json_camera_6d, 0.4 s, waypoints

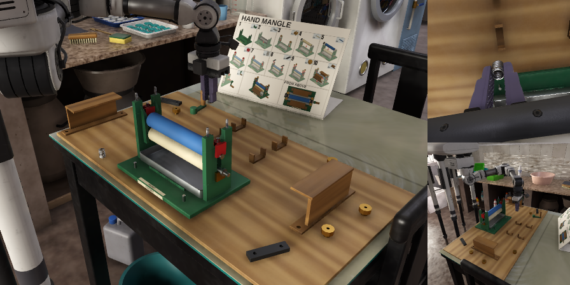R -12 -128 1159, 3 87 49, 75 30 -58, 15. Base. Camera 609, 0 -87 -49
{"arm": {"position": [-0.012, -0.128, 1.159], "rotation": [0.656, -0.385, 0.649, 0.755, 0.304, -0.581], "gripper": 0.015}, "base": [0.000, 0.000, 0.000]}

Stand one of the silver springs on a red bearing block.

{"arm": {"position": [-0.121, -0.172, 1.055], "rotation": [0.719, -0.340, 0.606, 0.695, 0.328, -0.640], "gripper": 0.000}, "base": [0.000, 0.000, 0.000]}
